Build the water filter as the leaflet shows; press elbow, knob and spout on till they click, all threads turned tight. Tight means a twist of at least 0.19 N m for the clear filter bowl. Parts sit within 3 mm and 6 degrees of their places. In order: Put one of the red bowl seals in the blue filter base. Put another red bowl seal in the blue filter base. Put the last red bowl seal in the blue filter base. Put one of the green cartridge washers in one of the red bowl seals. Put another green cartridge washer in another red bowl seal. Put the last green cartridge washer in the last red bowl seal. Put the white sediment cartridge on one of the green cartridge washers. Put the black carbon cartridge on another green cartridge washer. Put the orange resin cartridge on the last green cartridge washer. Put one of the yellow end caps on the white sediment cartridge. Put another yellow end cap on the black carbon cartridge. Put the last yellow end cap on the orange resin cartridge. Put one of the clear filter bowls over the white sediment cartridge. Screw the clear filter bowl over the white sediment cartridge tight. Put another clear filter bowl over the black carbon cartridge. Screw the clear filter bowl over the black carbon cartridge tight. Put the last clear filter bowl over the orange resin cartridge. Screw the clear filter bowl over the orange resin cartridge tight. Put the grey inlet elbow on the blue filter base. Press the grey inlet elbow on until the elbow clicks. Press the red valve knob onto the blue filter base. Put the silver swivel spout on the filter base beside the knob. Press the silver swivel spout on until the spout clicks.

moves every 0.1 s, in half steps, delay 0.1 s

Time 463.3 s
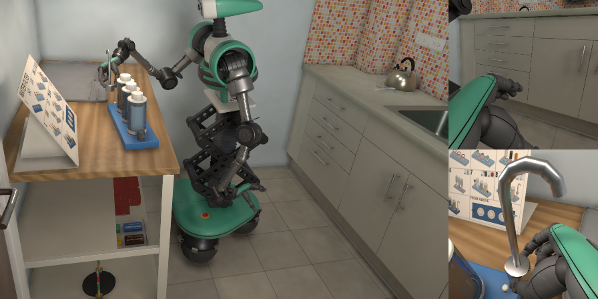C528 R389645648527577443410500457018t515524624i515571625m507545563r490542556l478541551e442660737 L573757615584554492461549422096t515512623i521394624m504394625r487393622l472396602e546668606

hold
R509514495499502498500
R518530487499504498500
R525540484500504500500e524518510
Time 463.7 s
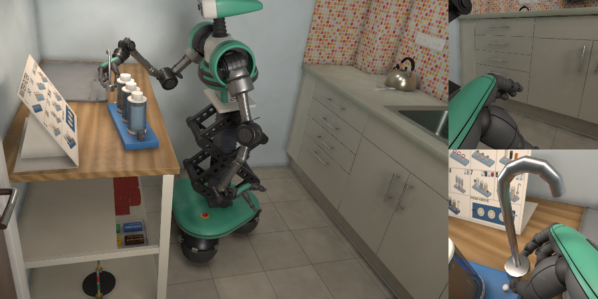C528 R390646647527577442409500457018t515524624i515571625m507545562r490542556l478541551e443660737 L573757615584554492461549422096t515512623i521394624m504394625r487393622l472396602e546668606

R525536484500504500500e516512516
R520536486500504500500e514510517
R516536488500504500500
R509534492
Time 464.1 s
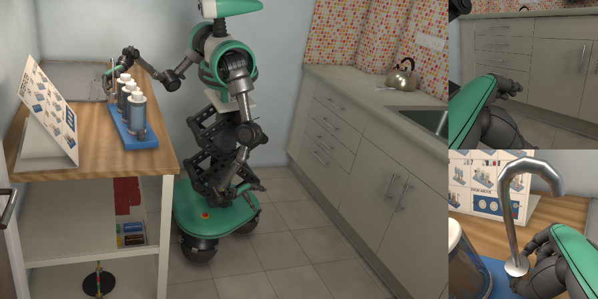C528 R394654644526577442408500460018t515524624i515571625m507545563r490542556l478541551e447663740 L573757615584554492461549422096t515512623i521394624m504394625r487393622l472396602e546668606

R505528497t506542481r500501500
R501518502
hold
hold
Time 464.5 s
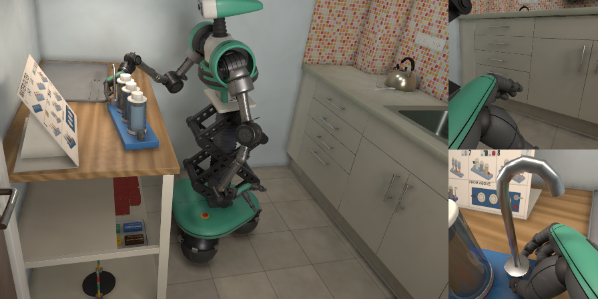C528 R396660643525577441408500461018t515524624i515571625m507545563r490543556l478541551e449665741 L573757615584554492461549422096t515512623i521394624m504394625r487393622l472396602e546668606

R500498500
hold
Rt502523494i503476493
Rt500501500i500499500
Rt500499500i500501500
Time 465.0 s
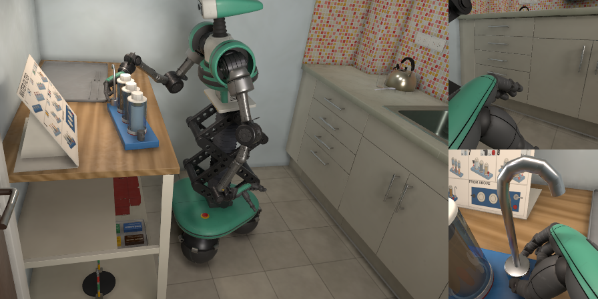C528 R396660643525577441408500461019t515524624i515571625m507545562r490543556l478541551e449665741 L573757615584554492461549422096t515512623i521394624m504394625r487393622l472396602e546668606

Rt500499500i500502500
Ri500502500
Rt500498500i500502500
Rt500491499i500508500m500499504r500499502l500500502
Rt500492500i500506500m500499506r500498506l500499503
